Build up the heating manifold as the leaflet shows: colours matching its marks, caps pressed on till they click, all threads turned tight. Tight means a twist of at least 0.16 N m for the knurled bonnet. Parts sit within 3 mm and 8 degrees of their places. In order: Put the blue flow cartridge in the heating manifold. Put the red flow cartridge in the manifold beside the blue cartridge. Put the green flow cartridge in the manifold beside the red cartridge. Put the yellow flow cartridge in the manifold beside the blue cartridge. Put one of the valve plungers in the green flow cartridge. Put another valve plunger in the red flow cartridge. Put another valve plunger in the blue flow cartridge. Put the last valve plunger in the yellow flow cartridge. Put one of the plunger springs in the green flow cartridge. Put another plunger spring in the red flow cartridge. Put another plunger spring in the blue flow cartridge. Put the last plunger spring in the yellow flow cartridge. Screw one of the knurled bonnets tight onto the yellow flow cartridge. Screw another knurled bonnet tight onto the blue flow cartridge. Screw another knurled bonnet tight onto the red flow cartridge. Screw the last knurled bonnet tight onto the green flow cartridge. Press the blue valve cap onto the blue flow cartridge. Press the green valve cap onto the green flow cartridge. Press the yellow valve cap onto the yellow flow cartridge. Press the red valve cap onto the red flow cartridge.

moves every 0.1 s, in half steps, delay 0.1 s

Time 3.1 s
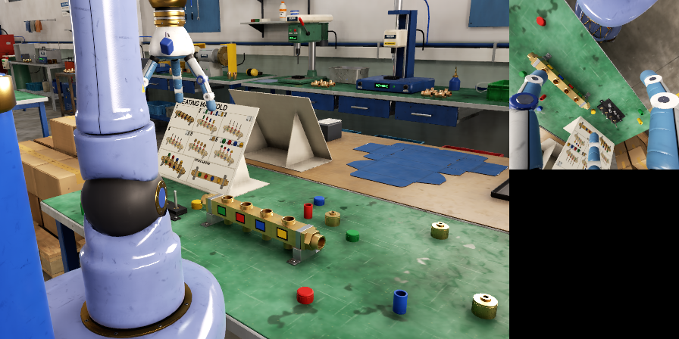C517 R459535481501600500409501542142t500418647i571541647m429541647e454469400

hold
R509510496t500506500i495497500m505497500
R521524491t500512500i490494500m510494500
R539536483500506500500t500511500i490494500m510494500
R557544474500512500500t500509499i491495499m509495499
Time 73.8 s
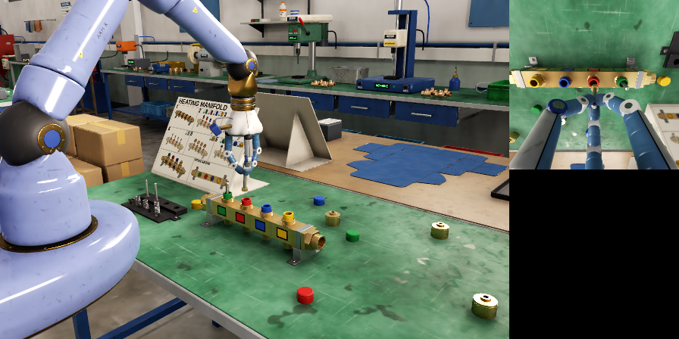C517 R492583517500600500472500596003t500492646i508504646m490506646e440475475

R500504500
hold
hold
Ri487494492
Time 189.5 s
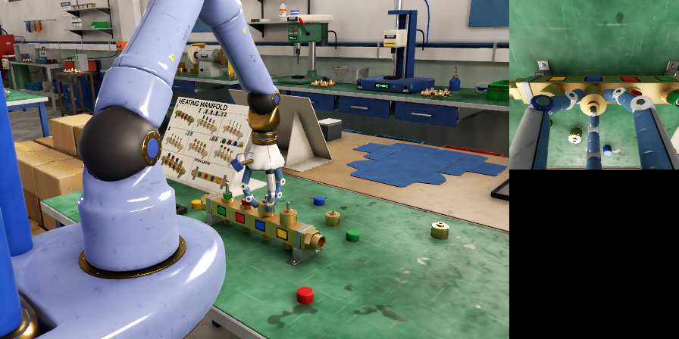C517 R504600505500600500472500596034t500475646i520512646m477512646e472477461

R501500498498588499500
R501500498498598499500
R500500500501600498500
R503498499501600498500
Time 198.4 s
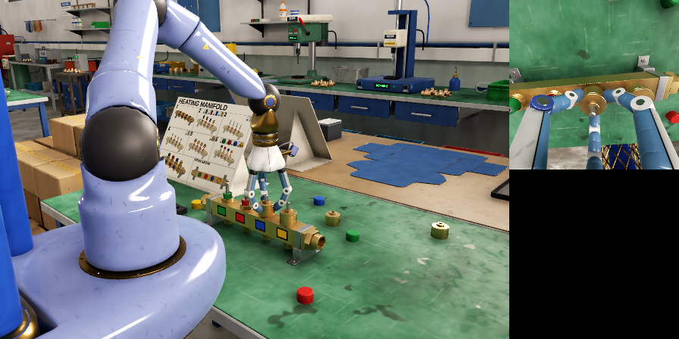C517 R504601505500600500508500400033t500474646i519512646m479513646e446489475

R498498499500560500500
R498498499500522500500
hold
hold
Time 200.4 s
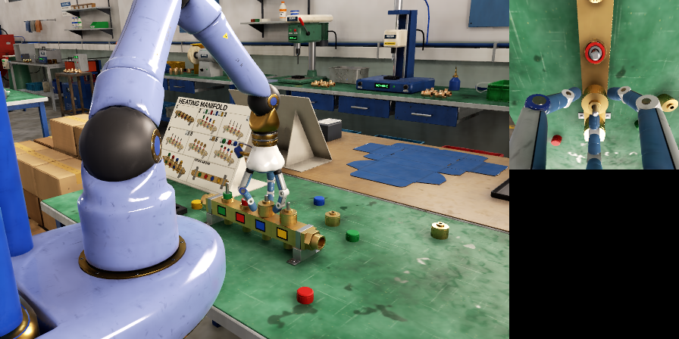C517 R504601505500600500593500537045t500469647i526516647m473516646e460480468

R500500500502394501500
R500498500500392500500
R500498500500394500500
R500500500499394502500e527496488
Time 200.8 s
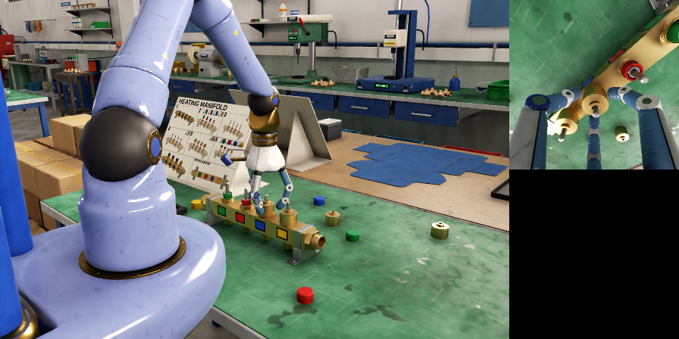C517 R504601505500600500537500593046t500469647i527516646m473516647e467478464

R500500500499394502500
R498500499500392500500
R498500499500394500500
R500500500499392502500
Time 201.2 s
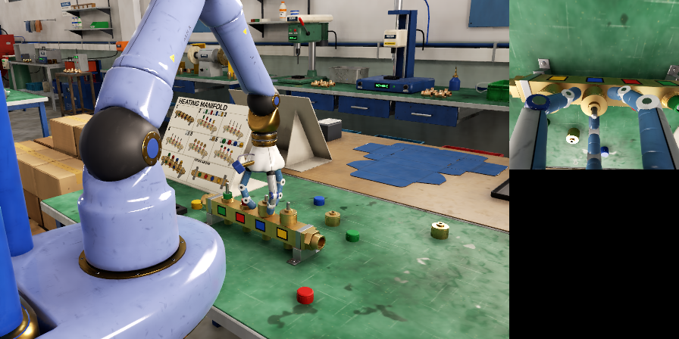C517 R504601504500600499458501591046t500469647i527516646m473516647e473477461

R500500500501394503500
R500500500502394501500e526498485
R500498500500394500500
R498500499500402500500
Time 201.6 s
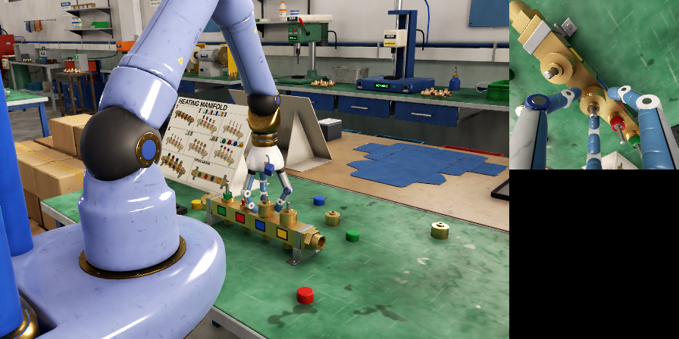C517 R504601505500600500405500532046t500469647i527516646m473516647e480477458

R501500498502438501500
R501500498500478500500
hold
R499500502
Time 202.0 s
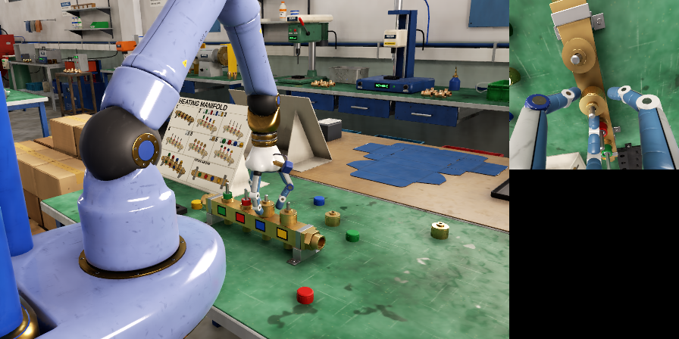C517 R504601504501600499400501495046t500469647i527516646m473516647e483477455

Rt500503500i498499500m503498500
Rt500505500i496497500m505497500
Rt500505500m505497500
Rt500501500i496497500m505497500
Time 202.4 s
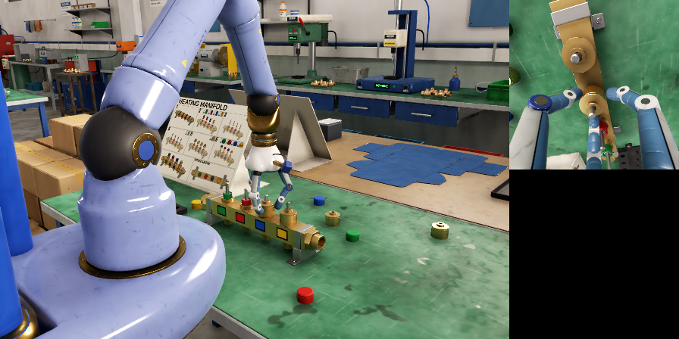C517 R504601505501600499400501495040t500472647i524514646m476514647e483477456

Rt500499500i496498500m501500500
Ri496498500
Rt500501500i499500500m503499499
Rt500507498i494497497m509495496
Rt500511496i489494495m514492494
Ri488493495m514492494
R501498498500506500500
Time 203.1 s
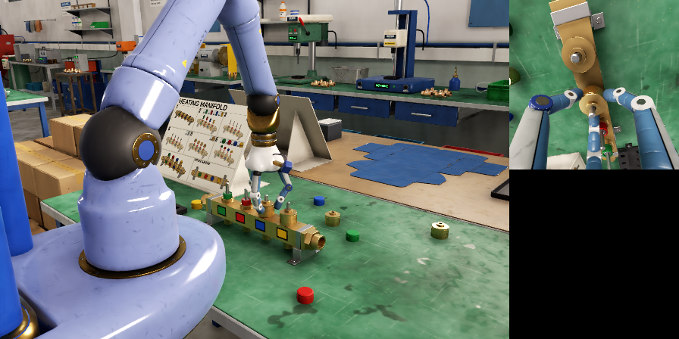C517 R504601505501600499400501495035t500473647i521512646m478513647e483477456

R501498498500534500500i489494495
R501498498500564500500
R501498498500586500500t500510496i487493494m515491493
R501498498500600500500t500512496i486492493m517489492
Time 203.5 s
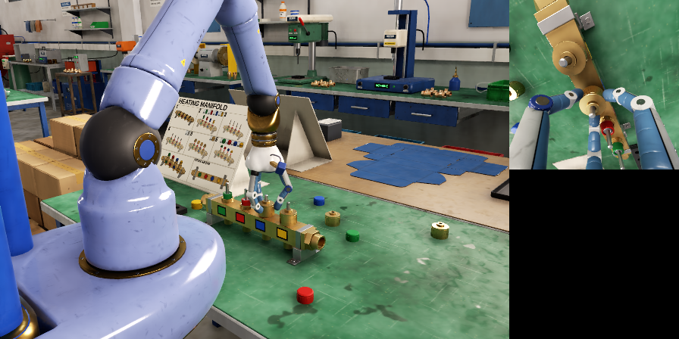C517 R504601505500600500402500520034t500474646i520512646m478513647e481477457

R501498498500606500500t500513495i484491492m518488491
R501498498498606499500e464502519
R501498498498604499500
R501498498500606500500
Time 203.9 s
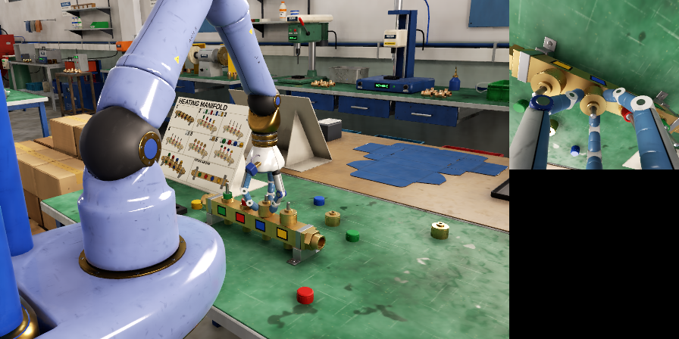C517 R504601505500600500443500582034t500475646i520512646m478514647e475477460

R502498496500606500500
R500498496498606499500
R500498496498606499500
R500498496500604500500e465508518
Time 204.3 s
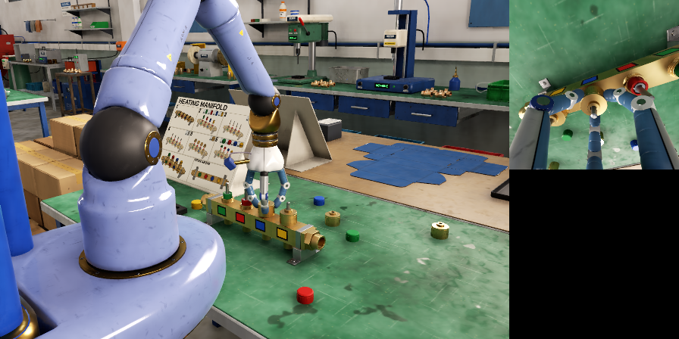C517 R504601505500600500519500598034t500475646i521512646m479514647e469478463

R500498496500606500500
R500498496498606499500
R500498496498606499500t500511496i483492492
R500498496500606500500
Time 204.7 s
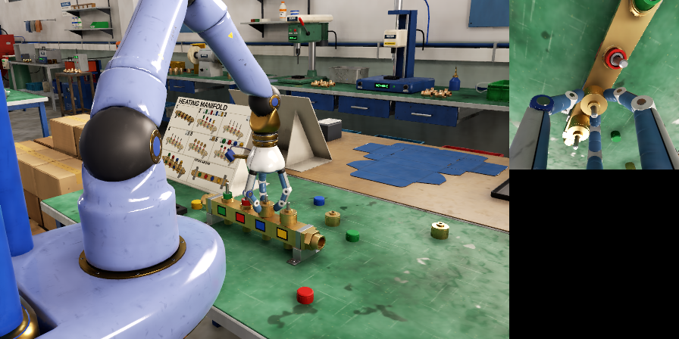C517 R504601505500600500583500556034t500475646i522512646m480514647e462480467

R499498497500606500500
R499498497500606500500
R499498497500606500500i481492491m515488492
R499498497500606500500e463518518
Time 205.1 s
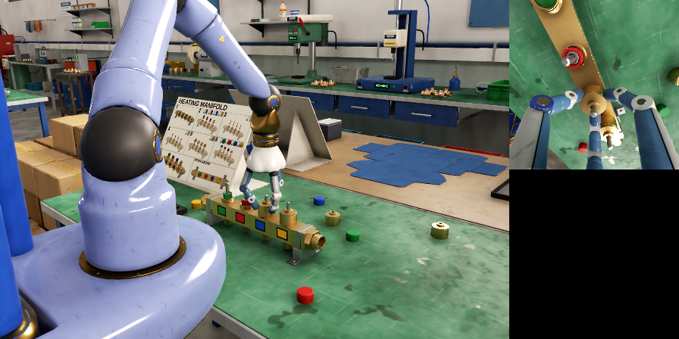C517 R504601505500600501598501480034t500474646i522512646m480514647e456482470

R498498499500606500500
R498498499498604499500
R498498499500606500500
R498498499500606500500
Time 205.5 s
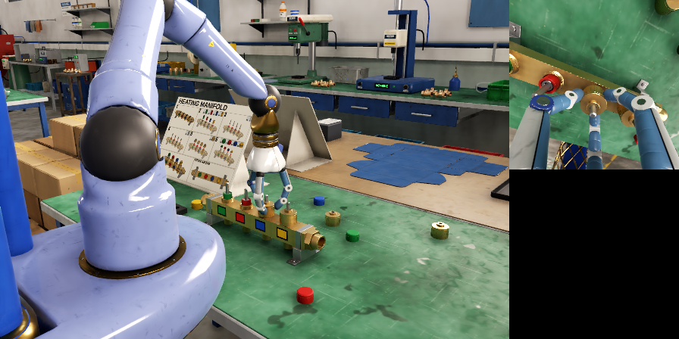C517 R504601505500600500555500416034t500474647i521512646m480513647e449487474

R500496500500604500500e466526516
R500496500498596499500
R500498500499562497500
R500498500501522498500
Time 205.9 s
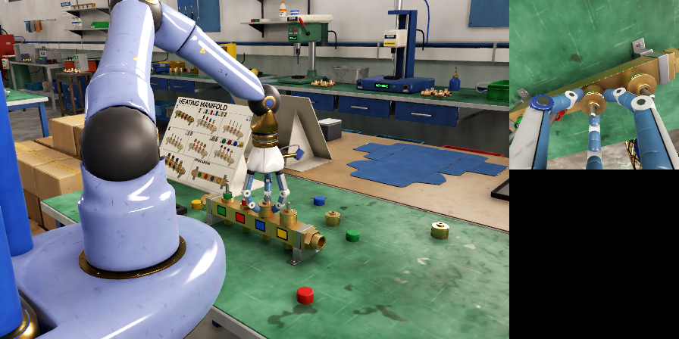C517 R504601504500600500481500402034t500474647i521512646m479513647e443492477

Rt500511496i485494494m514490493
Rt501509497i487495495m512492495
Rt500506497i490496496m509494496
R500496500500496500500t500502499i497498499m503498499
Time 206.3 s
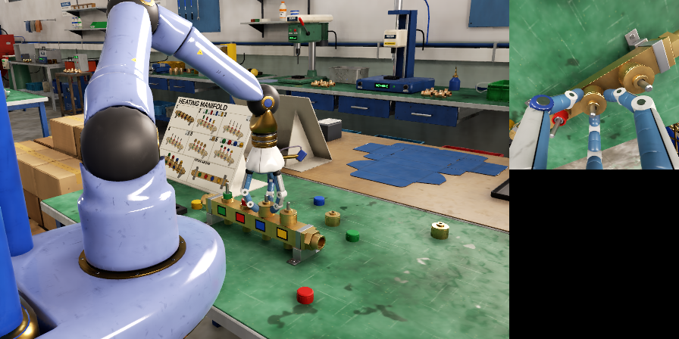C517 R504601505501600500471501404034t500474647i521512646m479513647e442492478

R500498500500492500500t500499500i500500499m500500499
R500498500500480500500t500499500i501500500m499500500
R500498500500462500500t500498500i501501500m499500500
R500498500500432500500t500498500i502501500m499501500
